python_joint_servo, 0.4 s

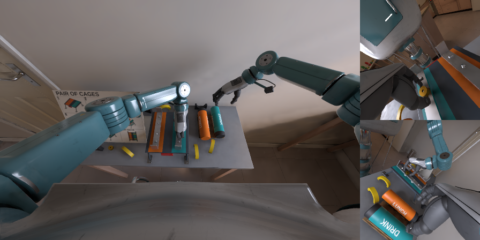R joints 79 44 -89 73 119 -64 -74, 507 -221 993, 0 0 -100, -1 100 0, 64, tips 15 7 124, 24 86 125, 7 86 125. L joints 65 -1 -83 52 94 -97 -121, 381 4 899, 0 0 -100, 99 11 0, 20, tips 15 -22 125, 15 -71 125, 6 -43 74. Torso joints 405. Base. Head 0 57. Camera 108 0 1447, 54 0 -84, 0 -100 0
right.servo_j([1.385, 0.774, -1.553, 1.267, 2.073, -1.117, -1.285])
right.gripper.move(0.064)
right.move_thumb(0.015, 0.007, 0.124)
right.move_index(0.024, 0.086, 0.125)
right.move_middle(0.007, 0.086, 0.125)
left.servo_j([1.131, -0.024, -1.445, 0.902, 1.647, -1.699, -2.109])
left.gripper.move(0.020)
left.move_thumb(0.015, -0.022, 0.125)
left.move_index(0.015, -0.071, 0.125)
left.move_middle(0.006, -0.043, 0.074)
torso.move(0.405)
base.move(0.000, 0.000, 0.000)
head.move(0.002, 1.000)

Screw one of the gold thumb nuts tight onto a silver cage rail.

right.servo_j([1.385, 0.775, -1.553, 1.266, 2.074, -1.118, -1.286])
right.gripper.move(0.063)
left.servo_j([1.027, 0.210, -1.324, 1.223, 1.629, -1.405, -1.531])
left.gripper.move(0.019)
left.move_thumb(0.015, -0.023, 0.125)
left.move_middle(0.006, -0.044, 0.074)
